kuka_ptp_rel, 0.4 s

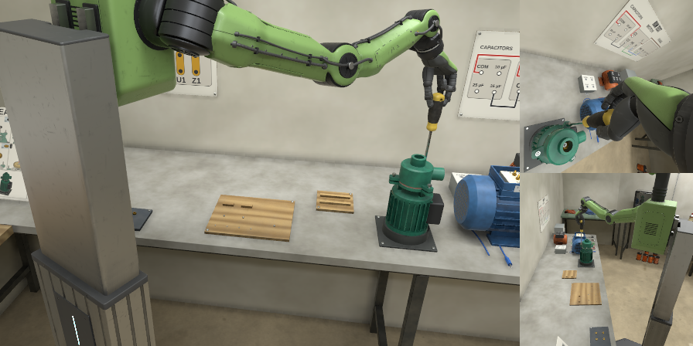R joints 64 23 44 -77 -6, 696 -445 385, -17 -19 -97, 95 -29 -11, 34, tips 15 22 124, 24 72 126, 6 71 125, -10 40 64. Torso joints 923. Base. Camera -530 -760 767, 72 52 -46, 60 -80 2

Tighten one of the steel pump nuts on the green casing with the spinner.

PTP_REL {A1 -13.08, A2 -0.56, A3 20.34, A4 4.50, A5 -25.69}
GRIP(33.8)
SET_index({index_x 0.0, index_y -1.1, index_z 0.0})
